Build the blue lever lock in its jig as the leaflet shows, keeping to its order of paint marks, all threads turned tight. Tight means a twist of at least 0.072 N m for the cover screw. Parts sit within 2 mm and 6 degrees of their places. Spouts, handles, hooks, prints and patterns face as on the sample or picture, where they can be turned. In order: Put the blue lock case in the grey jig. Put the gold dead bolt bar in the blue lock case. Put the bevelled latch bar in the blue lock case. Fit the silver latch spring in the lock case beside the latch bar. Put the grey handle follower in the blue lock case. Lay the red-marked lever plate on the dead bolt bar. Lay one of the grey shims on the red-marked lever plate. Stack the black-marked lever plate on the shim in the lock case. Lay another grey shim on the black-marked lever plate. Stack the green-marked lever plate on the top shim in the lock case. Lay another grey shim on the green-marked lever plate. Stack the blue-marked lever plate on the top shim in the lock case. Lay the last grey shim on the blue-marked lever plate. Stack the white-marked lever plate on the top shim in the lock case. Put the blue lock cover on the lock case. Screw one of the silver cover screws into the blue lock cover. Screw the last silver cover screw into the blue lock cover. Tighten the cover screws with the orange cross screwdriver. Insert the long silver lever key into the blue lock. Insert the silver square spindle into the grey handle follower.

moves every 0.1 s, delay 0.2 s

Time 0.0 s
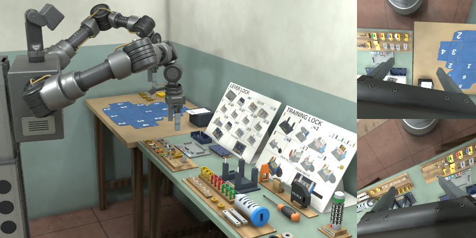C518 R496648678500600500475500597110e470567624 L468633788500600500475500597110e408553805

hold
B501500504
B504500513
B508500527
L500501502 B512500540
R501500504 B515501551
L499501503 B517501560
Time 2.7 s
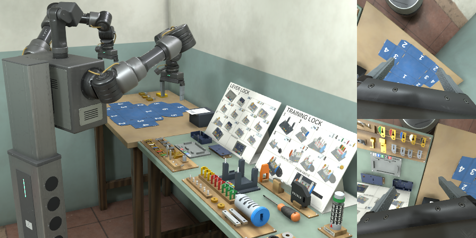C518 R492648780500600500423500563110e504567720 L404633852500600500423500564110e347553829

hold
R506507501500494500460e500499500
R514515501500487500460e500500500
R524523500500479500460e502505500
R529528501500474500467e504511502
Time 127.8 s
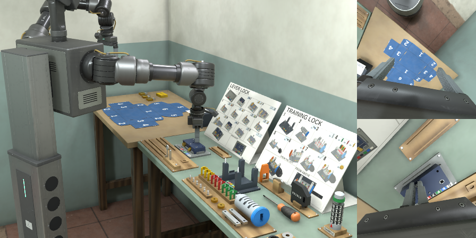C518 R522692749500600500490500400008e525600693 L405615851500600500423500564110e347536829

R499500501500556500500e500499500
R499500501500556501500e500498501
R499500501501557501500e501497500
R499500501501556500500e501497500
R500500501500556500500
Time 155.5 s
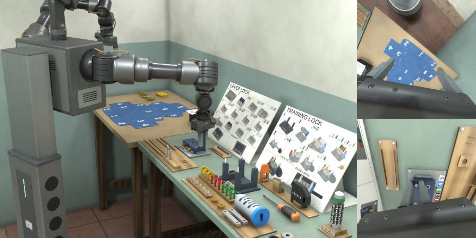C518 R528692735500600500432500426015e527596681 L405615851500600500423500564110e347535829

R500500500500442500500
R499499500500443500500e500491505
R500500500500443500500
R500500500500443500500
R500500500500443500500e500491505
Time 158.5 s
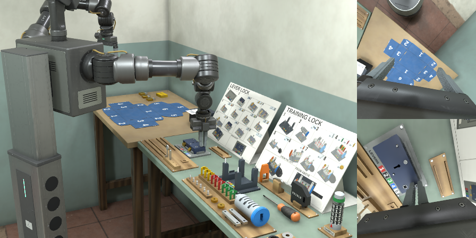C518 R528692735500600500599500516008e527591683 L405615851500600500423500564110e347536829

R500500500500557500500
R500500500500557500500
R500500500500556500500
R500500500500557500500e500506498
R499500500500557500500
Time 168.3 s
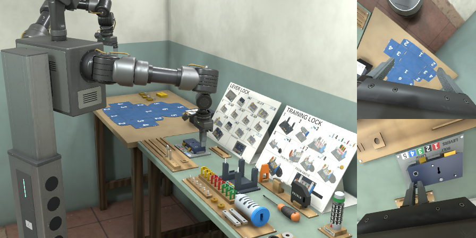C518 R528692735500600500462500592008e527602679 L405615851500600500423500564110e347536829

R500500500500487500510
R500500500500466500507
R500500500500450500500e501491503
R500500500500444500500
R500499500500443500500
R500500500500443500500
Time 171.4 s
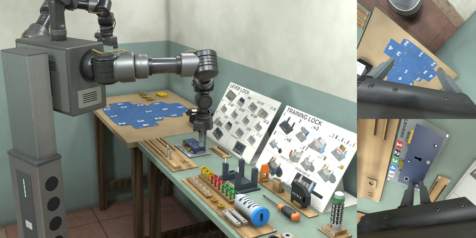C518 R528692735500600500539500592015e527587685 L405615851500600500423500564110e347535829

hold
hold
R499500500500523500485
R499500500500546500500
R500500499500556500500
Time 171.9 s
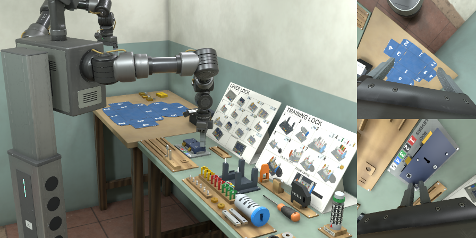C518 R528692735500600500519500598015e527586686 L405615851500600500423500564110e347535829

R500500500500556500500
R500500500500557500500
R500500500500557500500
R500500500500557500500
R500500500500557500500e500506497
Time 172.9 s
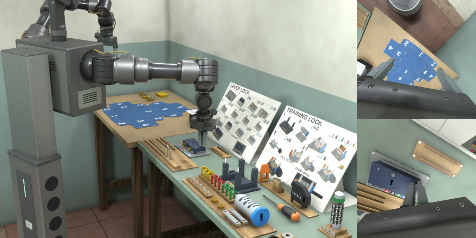C518 R528692735500600500585500448008e527595681 L405615851500600500423500564110e347536829

R499500500501557500500e500505497
R499500500500557501500
R499500500500558501500
R499500501500558500500
R499500501500557500500e499505498
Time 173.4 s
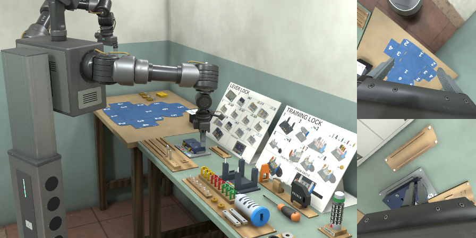C518 R529692735500600500500500400008e527599680 L405615851500600500423500564110e347536829

R499500501500556500500e500497502
R499500501500557501500
R500500501500557501500e500501499
R500500501501557500500e500499498
R500500501500557500500
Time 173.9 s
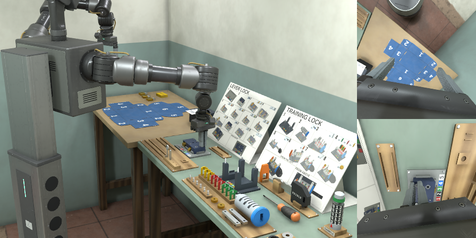C518 R528692735500600500415500448008e527600679 L405615851500600500423500564110e347536829

R500500501500557500500e500500501
R500500501500557500500e500498501
R500500501501557500500
R500500501501557500500e500503498
R500500500500554500500
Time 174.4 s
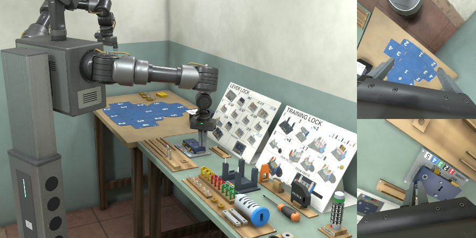C518 R528692735500600500411500545008e527600680 L405615851500600500423500564110e347536829

R500500500500535500500
hold
hold
hold
R500500500500477500510
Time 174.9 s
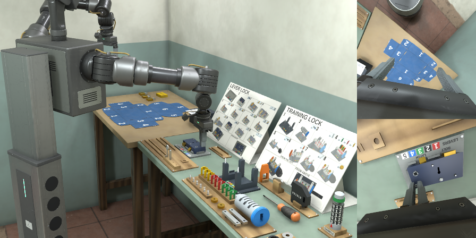C518 R528692735500600500462500593008e527602679 L405615851500600500423500564110e347536829

R500500500500455500507
R500500500500444500500e501491503
R500499500500443500500
R500499500500443500500
R500500500500443500500
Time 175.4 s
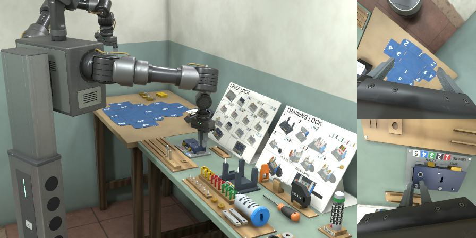C518 R528693735500600500422500563015e527600679 L405615851500600500423500564110e347536829

R500500500500442499500
R500500500500443499500e500492503
R500500500500443500500
R500499500500444500500
R500500499500444500500e501492504
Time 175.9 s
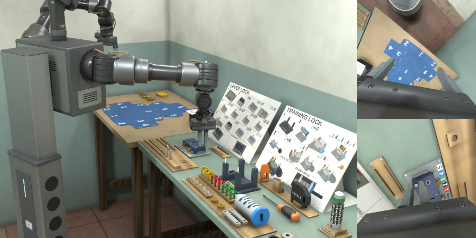C518 R528692735500600500406500466015e527597681 L405615851500600500423500564110e347535829

R500500500500443500500
R500500500500443500500
R499499500500443500500e500491505
R500499500500443500500
R500499500500443500500
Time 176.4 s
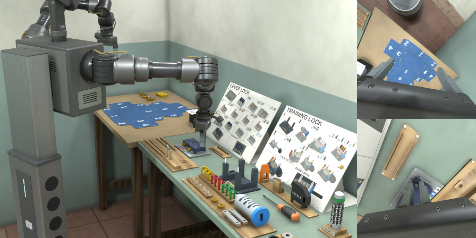C518 R528692735500600500479500402015e527593682 L405615851500600500423500564110e347536829

R500500500500443500500e500491505
R500500500501443500500
R500500500501444500500
R500500500500443500500e500498501 Le500500501
R499500500500443499500
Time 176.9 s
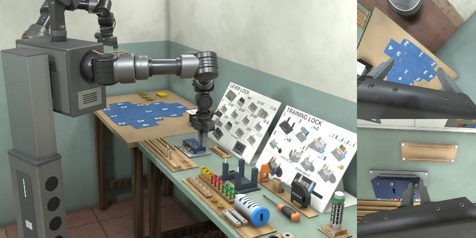C518 R528692735500600500572500431015e527588685 L405615851500600500423500564110e347536829

R500500500500443499500e501502499
R500499500500442500500
R500500500500443500500e501499500
R500500500500443500500e501499500
R500500500500443500500
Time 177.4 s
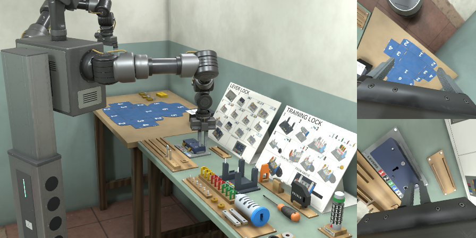C518 R528692735500600500597500525015e527587685 L405615851500600500423500564110e347536829

R500500500500443500500
R499499500500447500500
R499500499500466500500
R500500499500486500500
hold
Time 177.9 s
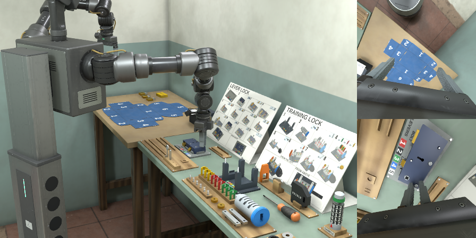C518 R528692735500600500531500595015e527585686 L405615851500600500423500564110e347536829

hold
hold
R500500500500522500485
R500500500500544500500
R500500500500555500500
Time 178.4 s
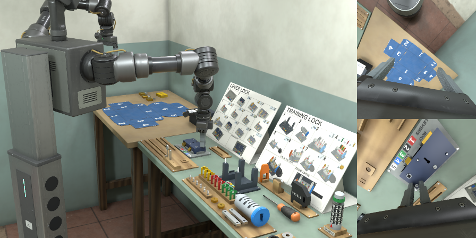C518 R528692735500600500522500598015e527585686 L405615851500600500423500564110e347536829

R500500500500555500500
R500500500500555500500e501507497
R500500500500555500500
R500500500500556500500
R500500500500556500500
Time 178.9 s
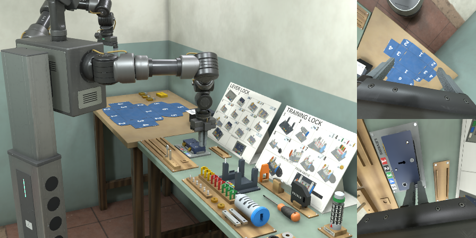C518 R528692735500600500592500538007e527589684 L405615851500600500423500564110e347536829

R500500500500556500500
R500500500501555500500e500505495
R499500500501555500500
R499500500500555500500
R499500500500556501500
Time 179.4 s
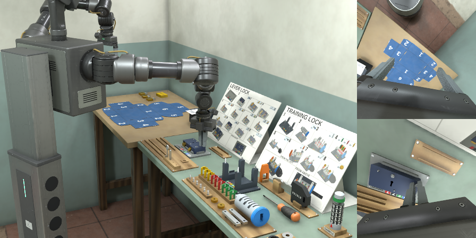C518 R529692735500600501583500444007e527593682 L405615851500600500423500564110e347536829

R500500500500556501500
R500500500500556500500
R500499500500555500500e500506497
R499499500500555500500
R499499500500555500500
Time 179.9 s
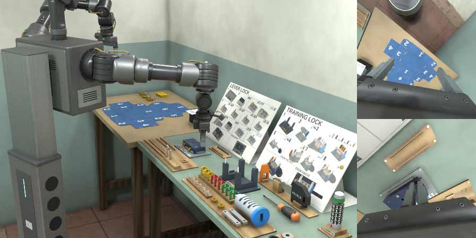C518 R529692735500600500498500400008e527598680 L405615851500600500423500564110e347535830

R499499501500555500500
R500499501500555500500e499505499
R500499501500555500500e500497500
R500499500501555500500e501496500
R499499500501556500500
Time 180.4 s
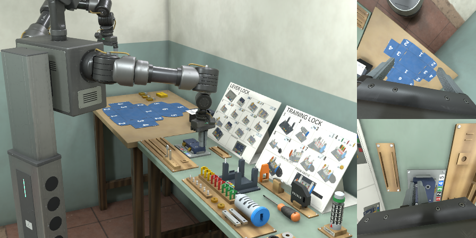C518 R529692735500600500416500446008e527601679 L405615851500600500423500564110e347536829

R499499500500556501500e500500500
R500499500500555501500e500498501
R500499500500551500500
R500499500500534500500
R500499500500514500500
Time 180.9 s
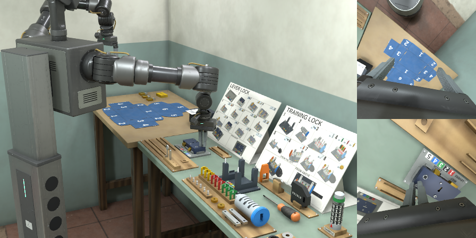C518 R528692735500600500409500540008e527600679 L405615851500600500423500564110e347536829

hold
hold
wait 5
R499499500500500500510
hold
hold
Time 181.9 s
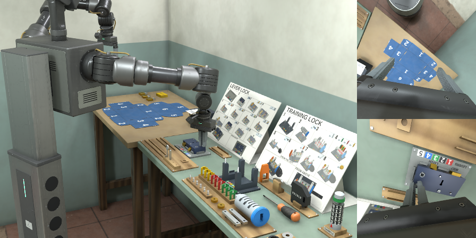C518 R528692735500600500419500559007e527601679 L405615851500600500423500564110e347536829

hold
R500494500e501492500
R500485500500498500500e502482500
R501477500500491500529e502476498
R500475499500479500500e502472500
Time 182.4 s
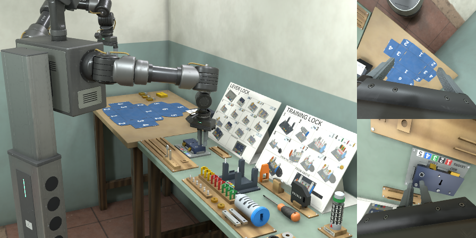C518 R528691735500600500419500558017e527600679 L405615851500600500423500564110e347536829

R500476499500469500500e502474500
R500478500500464500500e500474501
R500480500500464500500e499475502
R500481500499464500500
R500481500499464500500
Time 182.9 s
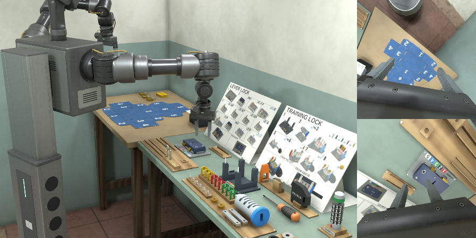C518 R528679735500600501401500516046e528587679 L405615851500600500423500564110e347536829

R499481500500464500500
R499483499500468500500
R500485499500472500500
R500488500500478500500
R500492500500484500500e499492500
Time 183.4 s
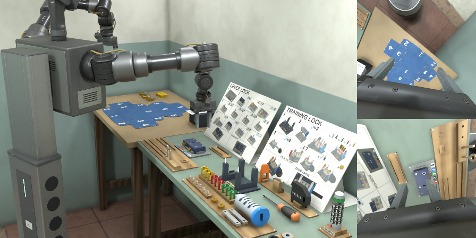C518 R528669735500600500410500457046e528579678 L405615851500600500423500564110e347536829

R500495500500491500500e499493501
hold
R500499501500499500500
hold
R500500500
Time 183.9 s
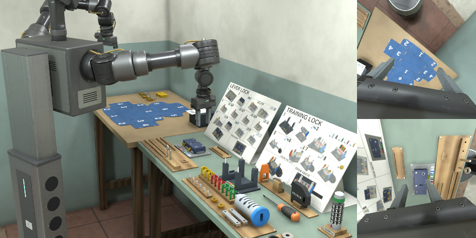C518 R528666735500600500420500439046e527575678 L405615851500600500423500564110e347536829

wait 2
B500500502
B501500510
B502500521
B503500533
R499500502 L498501502 B504500542
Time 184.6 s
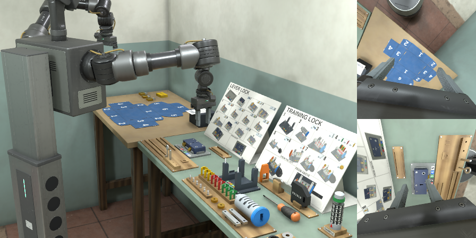C518 R528666736500600500421500438046e527575680 L403615852500600500422500563110e346536829

B505500551
R499499502 L498500501 B506500559
R499499501 B506500566
L498500500 B506500571
B507501575
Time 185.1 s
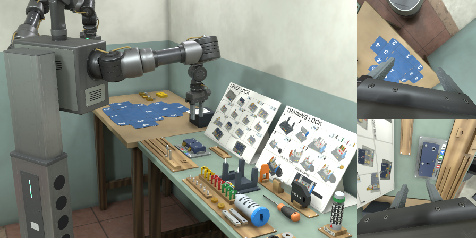C518 R520666765500600500433500426046e529575709 L378615857500600500413500549110e325536825

B508501578
R499500501 B508501580
B507501578
B507501578
B507501573
